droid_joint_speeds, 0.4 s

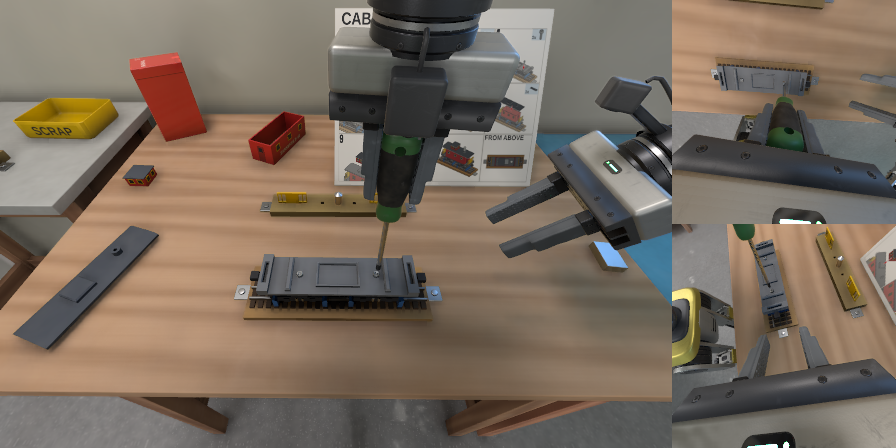R joints 20 57 -1 124 -73 92 -41, 339 -202 132, 3 71 -71, 100 -5 -1, 43. L joints 144 1 -116 97 -35 70 63, 325 -55 212, -1 -1 -100, -17 -99 1, 32. Torso joints 456. Base. Head 0 48. Camera 119 0 388, 67 0 -74, 0 -100 0

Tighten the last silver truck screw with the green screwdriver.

[0.00, 0.00, 0.00, 0.00, 0.00, 0.00, 0.00, 0.61, 0.24, -0.13, -0.24, 0.00, 0.34, -0.14, 1.10, 0.80, -0.001, 0.000, 0.000, 0.000, 0.00, 0.00]
